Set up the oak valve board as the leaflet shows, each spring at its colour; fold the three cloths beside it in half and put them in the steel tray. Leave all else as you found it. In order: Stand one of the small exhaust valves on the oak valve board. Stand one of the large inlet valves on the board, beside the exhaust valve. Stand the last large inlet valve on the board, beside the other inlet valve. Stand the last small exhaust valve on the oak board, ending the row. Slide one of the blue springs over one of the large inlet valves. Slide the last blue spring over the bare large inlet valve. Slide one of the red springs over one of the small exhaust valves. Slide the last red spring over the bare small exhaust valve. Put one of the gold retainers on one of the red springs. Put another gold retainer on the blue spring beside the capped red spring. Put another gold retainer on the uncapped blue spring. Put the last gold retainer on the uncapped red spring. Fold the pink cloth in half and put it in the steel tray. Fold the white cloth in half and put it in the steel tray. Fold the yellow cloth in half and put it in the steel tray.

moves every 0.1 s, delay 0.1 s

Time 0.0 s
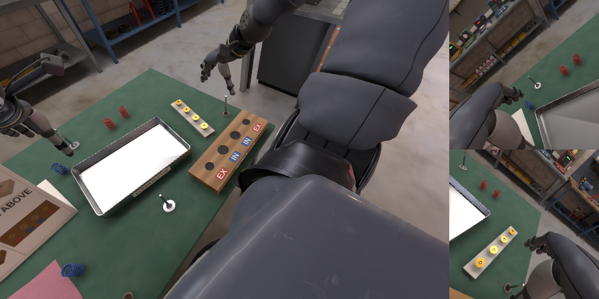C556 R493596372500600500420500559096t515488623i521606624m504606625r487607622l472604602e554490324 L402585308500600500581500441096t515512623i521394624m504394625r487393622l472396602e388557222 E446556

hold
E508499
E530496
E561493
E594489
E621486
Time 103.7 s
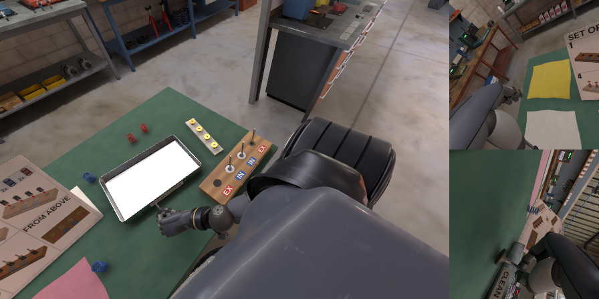C555 R448658290434542562431500428000t516538624i517555626m507545563r489543556l478542551e568619308 L348586171500600500600500491096t515512623i521394624m504394625r487393622l472396602e429544111 E450555

R500496500
R501491500
R501486499
R502483499
R504482501
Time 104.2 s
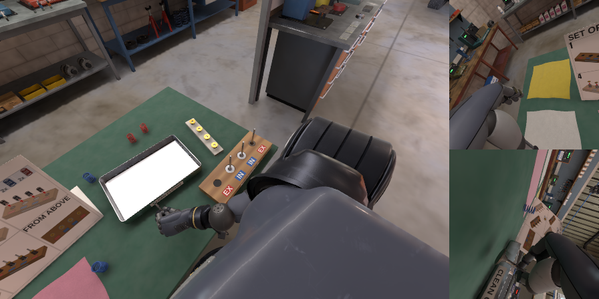C555 R449653289434542562431500428000t516538624i517555626m507545563r489543556l478542551e568617310 L348586171500600500600500491096t515512623i521394624m504394625r487393622l472396602e429544111 E450555

R506483503
R510487506
R514492509501501501500
R517496511
R519498512
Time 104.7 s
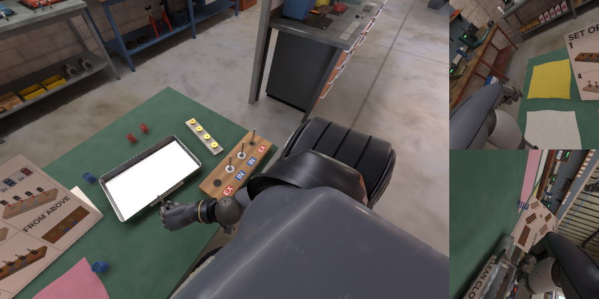C555 R456646294434541563431500428000t516538624i517555626m507545563r489543556l478542551e574611314 L348586171500600500600500491096t515512623i521394624m504394625r487393622l472396602e429544111 E450555

R520499513t500508498
R520500513501500501500
R520500513
R520500513
R520500513501501501500
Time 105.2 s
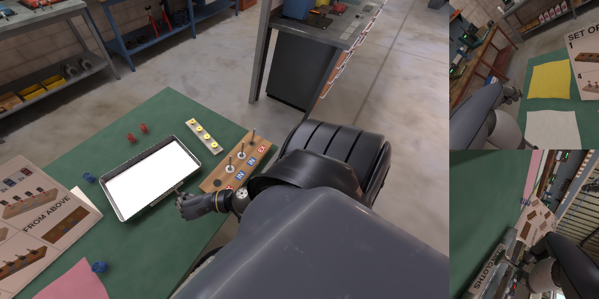C555 R466646300434540563431500428000t516538624i517555626m507545563r489543556l478542551e585600315 L348586171500600500600500491096t515512623i521394624m504394625r487393622l472396602e429544111 E450555

R520500513e517480500
R520500513
R520499513501500501500
R520500513
R520500513
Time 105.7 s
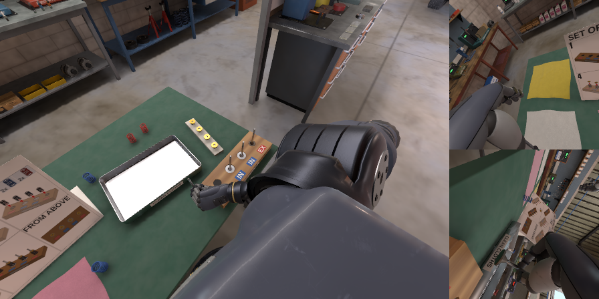C555 R478646308434539564431500428000t515538624i517555626m507545563r489543556l478542551e593589316 L348586171500600500600500491096t515512623i521394624m504394625r487393622l472396602e429544111 E450555

R520500513
R520500513501501501500
R520500513
R520500512
R518499510
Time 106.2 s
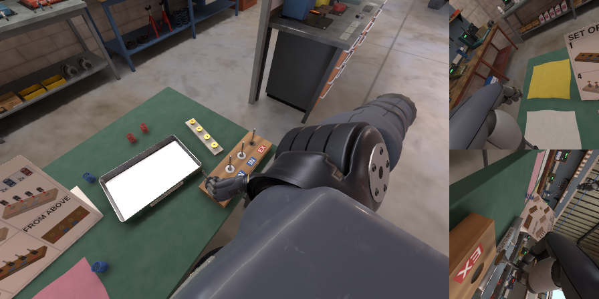C555 R488646314433538564430500428000t515538624i517555626m507545563r489543556l478542551e593574325 L348586171500600500600500491096t515512623i521394624m504394625r487393622l472396602e429544111 E450555

R515499508
R511500506
R508501504
R504500502
hold
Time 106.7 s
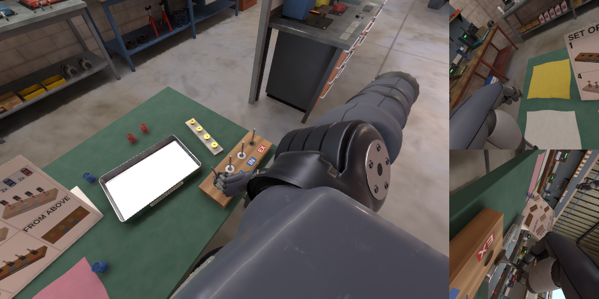C555 R493646317434537565430500428000t515538624i517555626m507545563r489543556l478542551e591568329 L348586171500600500600500491096t515512623i521394624m504394625r487393622l472396602e429544111 E450555

hold
R500500500501500500500
R500501500502500502500
R500502501503500505500
R500503501506500508500
R500503501508500509500
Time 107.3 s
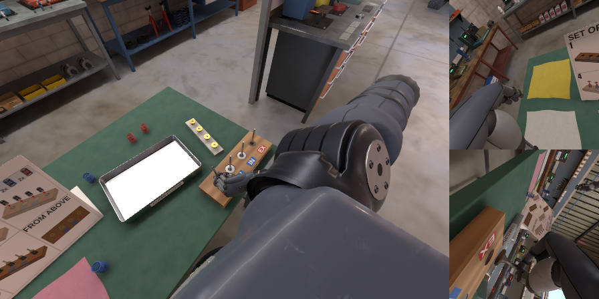C555 R493646318432531566430499428000t515538624i517555626m507545563r489543556l478542551e593572326 L348586171500600500600500491096t515512623i521394624m504394625r487393622l472396602e429544111 E450555

R500504500508500510500
R499504500508500510500
R499504501508500510500
R499504501507499510500
R499503501505499508500
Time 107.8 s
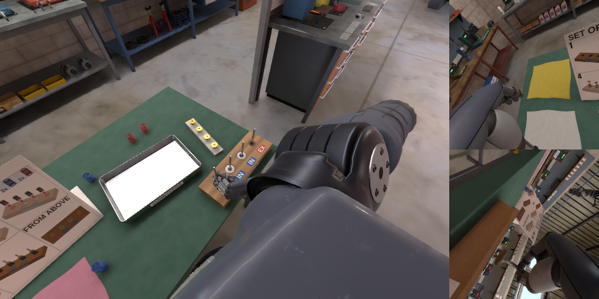C555 R493648318428505569431496428000t515538624i517555626m507545563r489543556l478542551e594583318 L348586171500600500600500491096t515512623i521394624m504394625r487393622l472396602e429544111 E450555

R500502500504500505500
R500503500
R500505500
R500503500500500500500
R500501500
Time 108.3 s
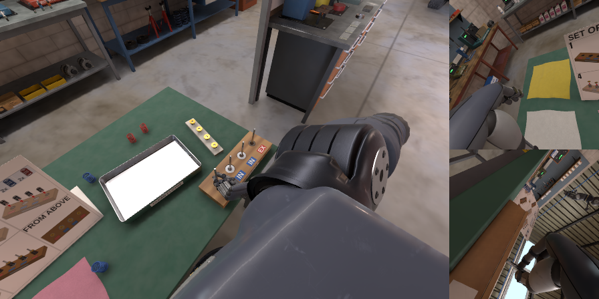C555 R493649318428500569431496428000t515538624i517555626m507545563r489543556l478542551e594587316 L348586171500600500600500491096t515512623i521394624m504394625r487393622l472396602e429544111 E450555

hold
hold
hold
R500500500501500501500
R500501500502500502500
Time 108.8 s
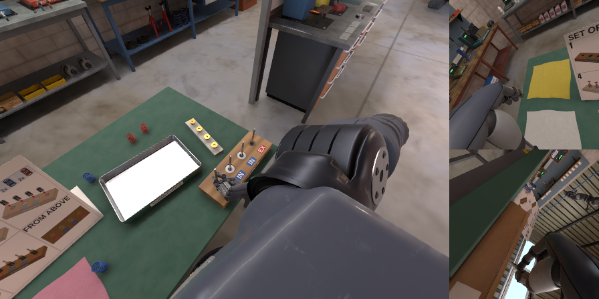C555 R493649318427499569431496428000t515538624i517555626m507545563r489543556l478542551e593587316 L348586171500600500600500491096t515512623i521394624m504394625r487393622l472396602e429544111 E450555

R500502500
R500503500
R500503500
R500503500t502509497
R500502500
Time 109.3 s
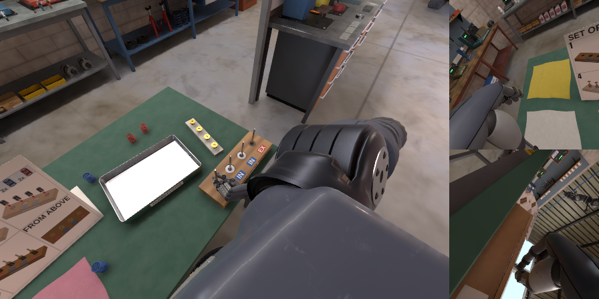C555 R493651318428497569431495428000t516538624i517555626m507545563r489543556l478542551e593589315 L348586171500600500600500491096t515512623i521394624m504394625r487393622l472396602e429544111 E450555

R500502500
hold
R500501500
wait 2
Rt501506498i501493498
Rt500502499i500498499
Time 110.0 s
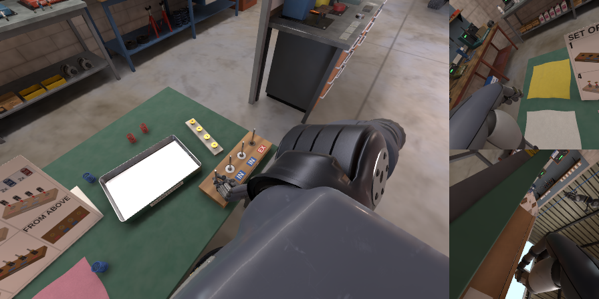C555 R493651318428497569431496427000t516537624i516556626m507545563r489543556l478542551e593589315 L348586171500600500600500491096t515512623i521394624m504394625r487393622l472396602e429544111 E450555

Rt500499500i500501500
Rt500498500i500502500
Rt500497500i500503500
Rt500496500i499504500
Rt500488500i499512500m500498503r500499504l500499502
Rt500488500i499512500m500498505l501498505
Rm500499507r500498507l500499504
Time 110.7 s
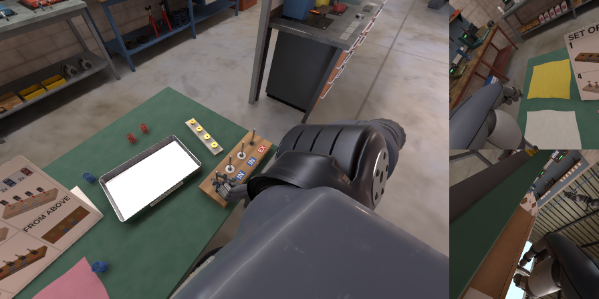C555 R493651318428497569431496427013t516527624i516567626m507543566r490542559l478540553e593589315 L348586171500600500600500491096t515512623i521394624m504394625r487393622l472396602e429544111 E450555

Rt499495500m500500506r500500504
Rm499501506r500500503l500500502
Ri500501500r500500502
Rr500500502
Rm500500501r500500502l501500502
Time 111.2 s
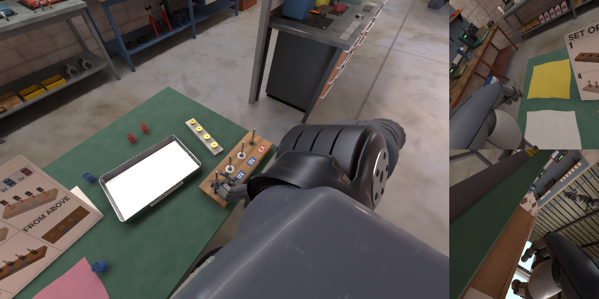C555 R493651318428497569431496427021t515522624i515572626m506544574r490541565l478540558e593589315 L348586171500600500600500491096t515512623i521394624m504394625r487393622l472396602e429544111 E450555

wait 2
R501493499499500499500r500499501l500500501
R502485498498500498500l500499501
R503476497496500496500
R502469497495500494500
R497464497495501492500
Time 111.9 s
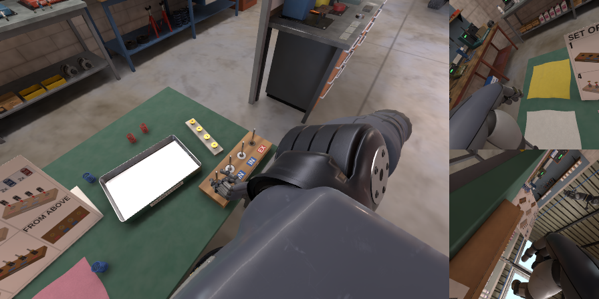C555 R494644317428504569431496428021t515522624i515572626m506543574r490540566l478539559e594578321 L348586171500600500600500491096t515512623i521394624m504394625r487393622l472396602e429544111 E450555

R491464496495502490500
R482475493493503489500
R474488491491503489500e497502503
R471497489491503490500e503523489
R470502488490503491500e504536482
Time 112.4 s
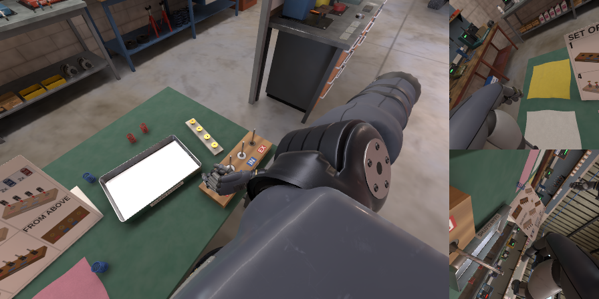C555 R483632313435529570427501432021t515522624i515572626m506543574r490540566l478539560e592572327 L348586171500600500600500491096t515512623i521394624m504394625r487393622l472396602e429544111 E450555

R469503488490503492500e496541486
R469503489490502493500e483539496
R469504490490502492500e476536503
R471505490491502492500e472534506
R476505490492501493500e473528506
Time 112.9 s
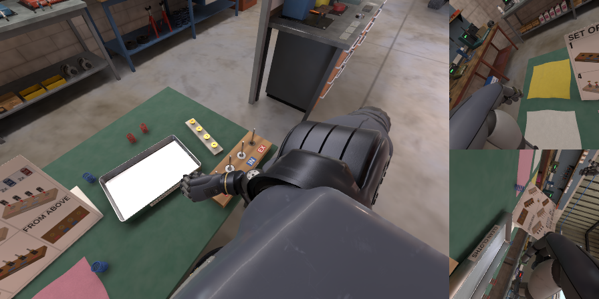C555 R468634307443548567424499435021t515522624i515572626m506543574r490540566l478539560e583593324 L348586171500600500600500491096t515512623i521394624m504394625r487393622l472396602e429544111 E450555

R484503493494500495500e479519504
R491502496496500496500e487511503
R496501498e493504501
Re498500500
hold
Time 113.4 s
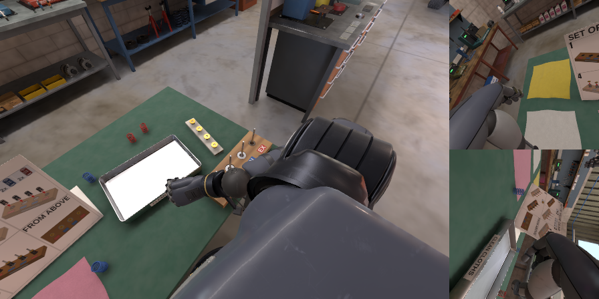C555 R462636304447557563423500436021t515522624i515572626m506543574r490540566l478539560e576599325 L348586171500600500600500491096t515512623i521394624m504394625r487393622l472396602e429544111 E450555

hold
hold
Rt500494501i500508501m500501507
Rt500483501i500520501m499507527
Rt500472500i504527500m498533546
Rt500472498i506522498m500557542
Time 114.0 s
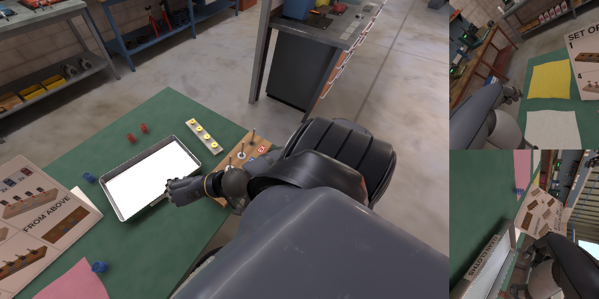C555 R462636305447557563423500436049t515507626i516591627m505550602r490540566l478539560e576599325 L348586171500600500600500491096t515512623i521394624m504394625r487393622l472396602e429544111 E450555

Ri504514497m501548524
Ri505507498m501531504
Rm501514499
Rm501508500
hold
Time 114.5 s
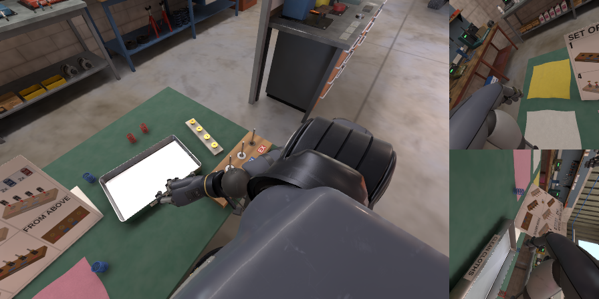C555 R462636305447557563423500436096t515488623i524606624m506605625r490540566l478539560e576599325 L348586171500600500600500491096t515512623i521394624m504394625r487393622l472396602e429544111 E450555

hold
R495501497498500499500t500510501i500493501m500492500
R489502494495501497500t500516501i500488501m500488499
R483502491492501494500i500487501m500489500
R478503488490500492500t500512500i500488500m500488500
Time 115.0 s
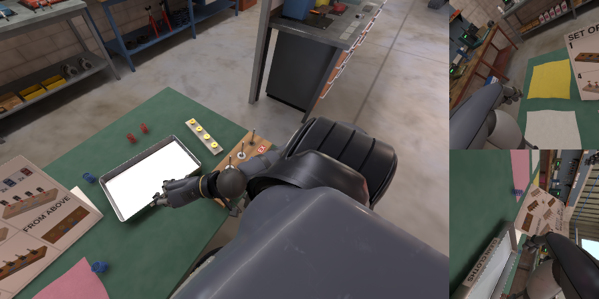C555 R458637302451564559423499437078t515502624i524594625m507595625r490540566l478539560e570604326 L348586171500600500600500491096t515512623i521394624m504394625r487393622l472396602e429544111 E450555

R474504486489500490500t500512500i500488500m500488500
R472505485487501490500t500507500i500489500m500488500
R471504484487501490500t500506500i500496500m500495500
R471504483487501489500i500496500m500495500
R471505484487500489500t500503500i500499500m500499500
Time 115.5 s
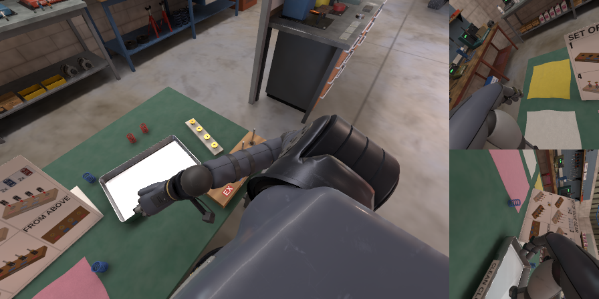C555 R441641292468585541422500438053t515514624i524581626m507581625r490540566l478539560e545615326 L348586171500600500600500491096t515512623i521394624m504394625r487393622l472396602e429544111 E450555

R471505484487500490500t500501500i500497500m500497500
R471504483487501490500t500503500
R472504480487501491500t500499500i500500499m500499500
R472503475489501493500t500499500i500499500
R473503471491502494500t500499500
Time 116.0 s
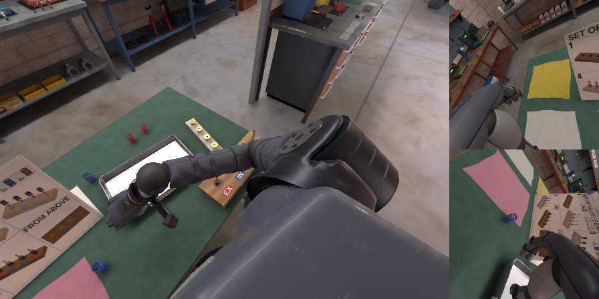C555 R426643279484596521421500439050t515514624i524579625m507580625r490540566l478539560e522620321 L348586171500600500600500491096t515512623i521394624m504394625r487393622l472396602e429544111 E450555

R473502468493502494500
R473502466493502495500
R474502466492501495500i500501500
R474502467492501495500
R473502467493502495500
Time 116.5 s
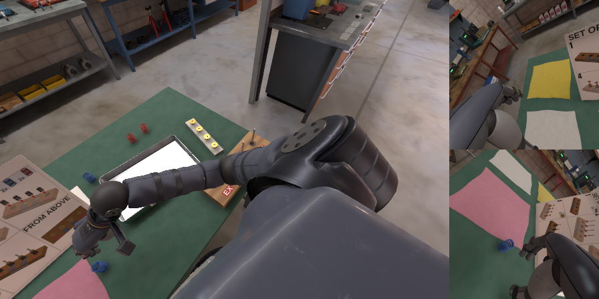C555 R413645263494599508419500441050t515514624i524579626m507580625r490540566l478539560e502621308 L348586171500600500600500491096t515512623i521394624m504394625r487393622l472396602e429544111 E450555

R474503468493502495500
R481508475494501497500
R489513484497501499500
R495515493499500500500
R499513499499500500500
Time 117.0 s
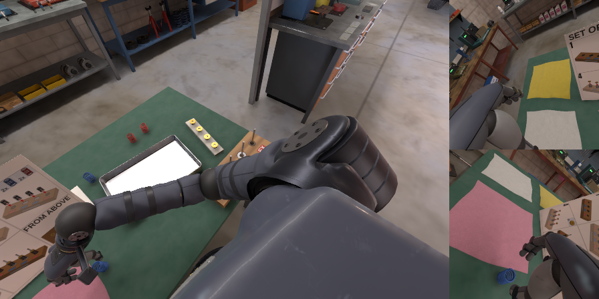C555 R404651251500600500418500443050t515514624i524580626m507580625r490540566l478539560e493621299 L348586171500600500600500491096t515512623i521394624m504394625r487393622l472396602e429544111 E450555

R501508501
hold
hold
hold
R501503501t500505500i500495500m500495500
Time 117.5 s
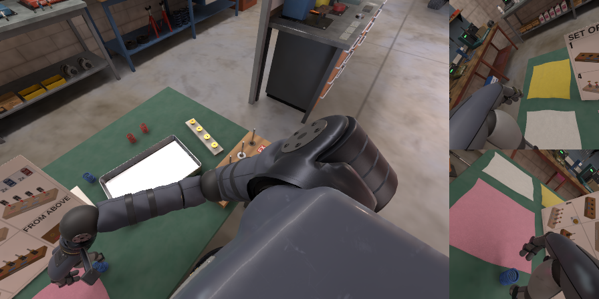C555 R405652251500600500418500443050t515514624i524580626m507580625r490540566l478539560e493622299 L348586171500600500600500491096t515512623i521394624m504394625r487393622l472396602e429544111 E450555

R502506502
R502511503t500502500i500499500m500499500
R502514502t501507499i500497499m500497499r500500498l501500499
R502516501t500501500i500498500m500499500r501500500l501500500
R501515500t500505499i500496499m500496499r500500499l501500499
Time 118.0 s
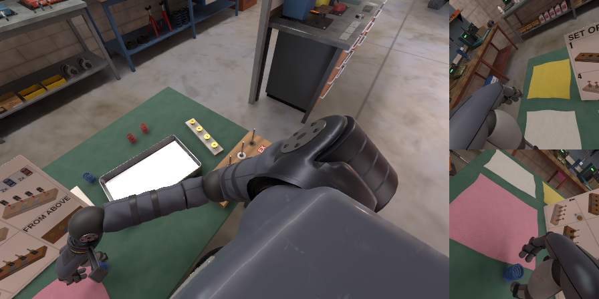C555 R406658252500600500418500443038t515521624i524574625m506575625r490540565l479539559e496623298 L348586171500600500600500491096t515512623i521394624m504394625r487393622l472396602e429544111 E450555

R500511500t500498500i500500501m500500501r500500501l500500501
R500507500i500501500
R500504500
hold
hold
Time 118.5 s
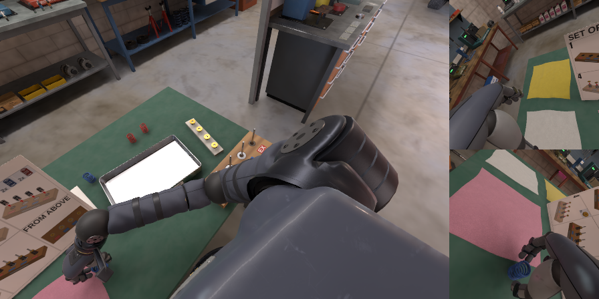C555 R405662252500600500418500443040t515520624i524574625m507575626r490540566l479539560e497624298 L348586171500600500600500491096t515512623i521394624m504394625r487393622l472396602e429544111 E450555

hold
Rt500504500i500496500m500494499
hold
Ri500496500m500494499
Rt500503500i500496500m500495500
Rt500503500i500496500
Ri500496500m500496500
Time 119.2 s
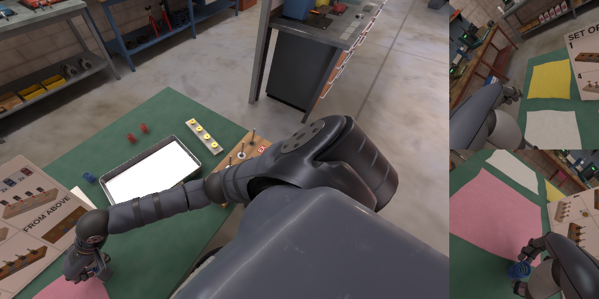C555 R405662252500600500418500443028t515524624i524568625m506566625r490540566l479539560e497624298 L348586171500600500600500491096t515512623i521394624m504394625r487393622l472396602e429544111 E450555

Rt500503500i500496500m500495500
Rt500503500i500496500
Rt500499500i500496500m500501500
Ri500495500
Rt500502500i500499500m500498499
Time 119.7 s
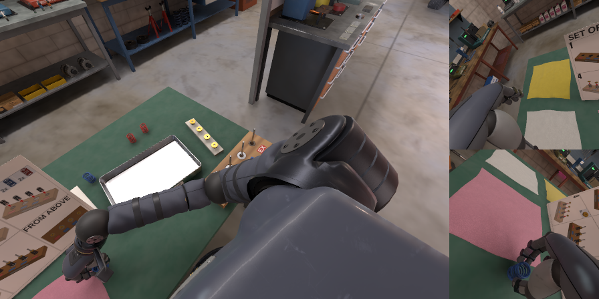C555 R405662252500600500418500443025t515524624i524562626m507565625r490540566l479539560e497624298 L348586171500600500600500491096t515512623i521394624m504394625r487393622l472396602e429544111 E450555

Rt500508499i500499499m500495499r500500498l500500498
Rr500500497l501500497
Rt500506499m500497499
Rt500506499r500500497l501501497
Rt500507499i499498500m499496499r500500497
Rl500500498
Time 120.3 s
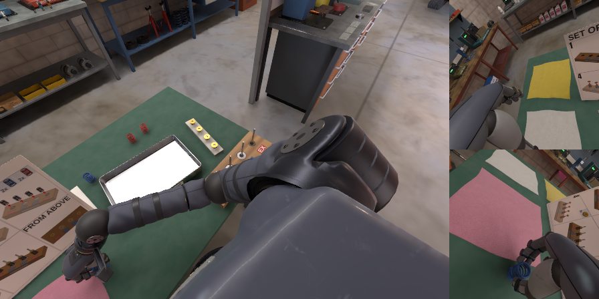C555 R405662252500600500418500443022t515526624i524563625m507564625r490540562l479539556e497624298 L348586171500600500600500491096t515512623i521394624m504394625r487393622l472396602e429544111 E450555

Rt500508498i499497499m500495498r500500497l500500498
Rm500495498l500501498
Rr500501498
Rr500501498l500501498
hold
Rt500508498r500501498l500501498
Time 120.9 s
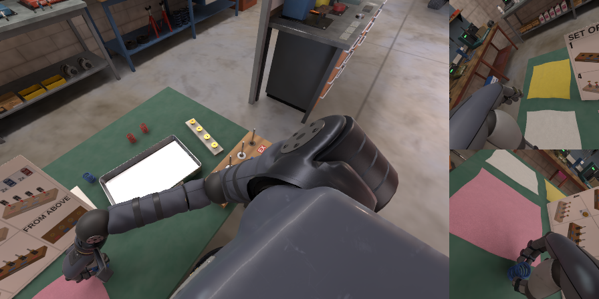C555 R405662252500600500418500443022t515527624i523563625m506563625r490541557l478541552e497624298 L348586171500600500600500491096t515512623i521394624m504394625r487393622l472396602e429544111 E450555

Rt500509498m500495498
hold
Rr499501499
Rm500494498
Ri500497499r500501499
hold
R500496500t500510498
R501488501
R502479502
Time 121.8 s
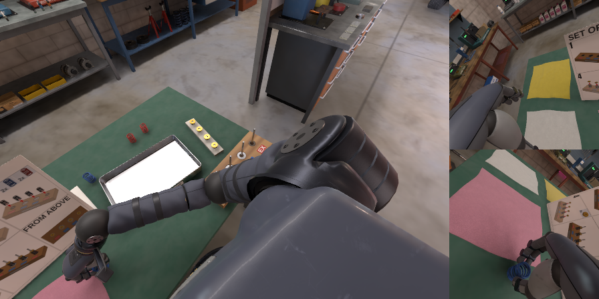C555 R406661251500600500418500443021t515527624i524563625m506563625r490543556l478542551e496623298 L348586171500600500600500491096t515512623i521394624m504394625r487393622l472396602e429544111 E450555

R503472503
R506470508
R513473515501501500500
R520480523501502500500
R526486529500503500500
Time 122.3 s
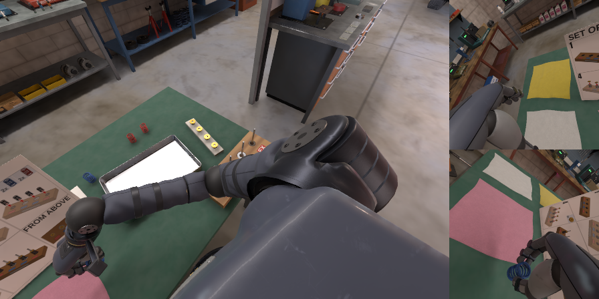C555 R410647256499600501417500444021t515527624i524563625m506563625r490543556l478542551e499622305 L348586171500600500600500491096t515512623i521394624m504394625r487393622l472396602e429544111 E450555

R529490532499503499500
R529492532500503499500
R529492532500503500500
R529492532500504500500
R529491532500504499500
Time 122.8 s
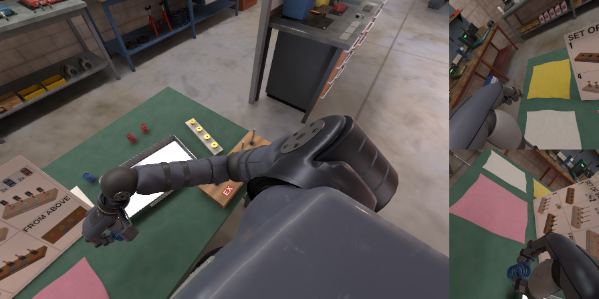C555 R426641274499600500414499449021t515527624i524563625m506563625r490543556l478542551e516621317 L348586171500600500600500491096t515512623i521394624m504394625r487393622l472396602e429544111 E450555

R529491533500503499500
R530492533500503499500
R529492532500503500500
R529491532500503500500e535489514
R529491532500504499500
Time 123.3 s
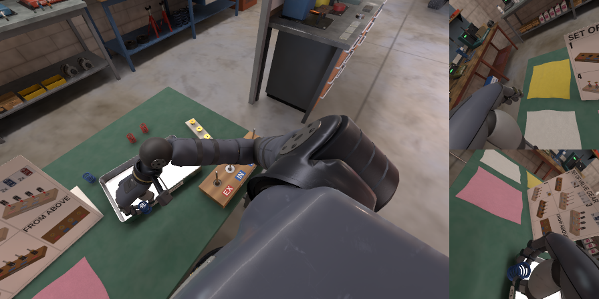C555 R442636292499600500411499455021t515527624i524563625m506563625r490543556l478542551e535616327 L348586171500600500600500491096t515512623i521394624m504394625r487393622l472396602e429544111 E450555

R529491532500504499500
R529491532500503500500
R529492533500503500500
R529492533500503499500
R529492532500503499500
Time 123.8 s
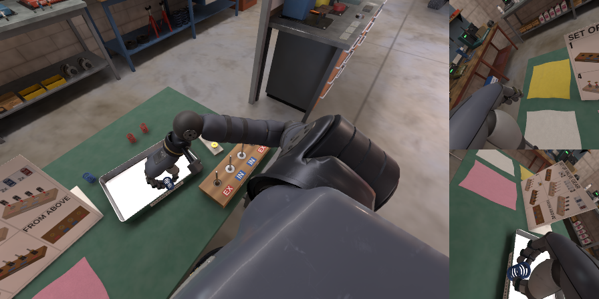C555 R458631310499600500408500461021t515527624i524563625m506563625r490543556l478542551e556604333 L348586171500600500600500491096t515512623i521394624m504394625r487393622l472396602e429544111 E450555

R530492531500503500500
R532493528500504500500
R535494524501505500500e543459499
R533496518501504501500e541453498
R527498512500503501500e530449501
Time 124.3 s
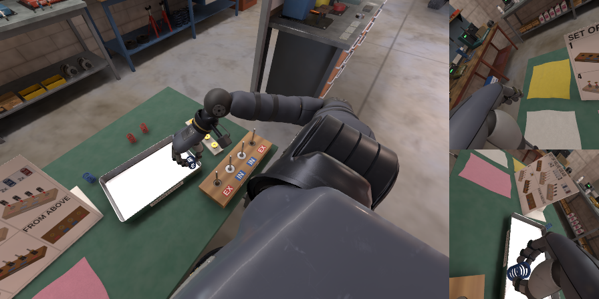C555 R475628325499600501405499468021t515527624i524563625m506563625r490543556l478542551e579582334 L348586171500600500600500491096t515512623i521394624m504394625r487393622l472396602e429544111 E450555

R520499508500503500500e521459500
R517499506e517482492
R520499506500502500500e520514476
R530499510501504501500e527535457
R539498513501505501500
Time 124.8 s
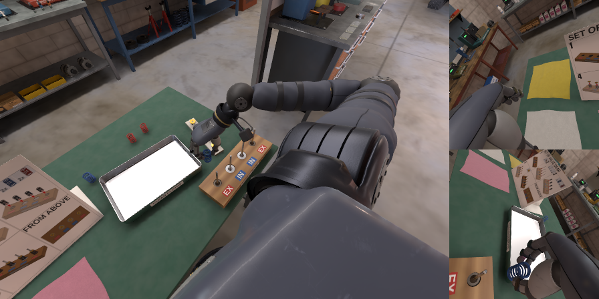C555 R489626330497600501404497473021t515527624i524563625m506563625r490543556l478542551e592579324 L348586171500600500600500491096t515512623i521394624m504394625r487393622l472396602e429544111 E450555

R539499512501505500500t501510498i499497500m500493497
R531501509501504500500
R520504505
R512506502
hold
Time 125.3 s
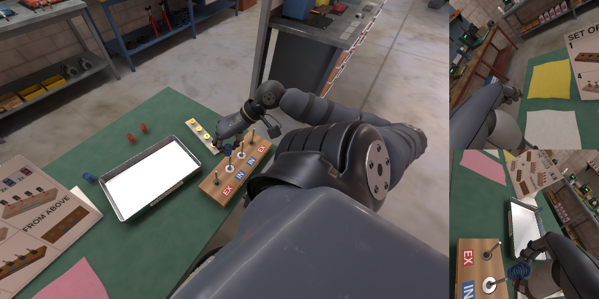C555 R503627334496600503402497479021t516527624i523563625m507563625r490543556l478542551e599587307 L348586171500600500600500491096t515512623i521394624m504394625r487393622l472396602e429544111 E450555

R502502500
hold
hold
R500503500498500499500
R500506500496500499500
